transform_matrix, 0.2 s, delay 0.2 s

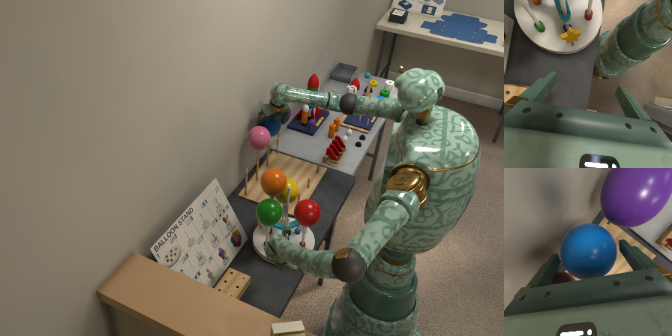R 637 -356 266, 24 -27 -93, -75 -66 0, 110. L 363 304 142, -9 -48 -87, -98 18 0, 110. Base. Camera 161 1460 1497, 23 -75 -62, -95 -32 4
right matrix: 0.612 -0.753 0.241 0.637 -0.702 -0.658 -0.273 -0.356 0.364 -0.002 -0.931 0.266; gripper: 0.110
left matrix: -0.158 -0.983 -0.094 0.363 -0.856 0.184 -0.483 0.304 0.492 0.004 -0.871 0.142; gripper: 0.110
base: 0.000 0.000 0.000

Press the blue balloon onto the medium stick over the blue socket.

right matrix: 0.611 -0.753 0.244 0.644 -0.701 -0.658 -0.273 -0.364 0.367 -0.004 -0.930 0.241
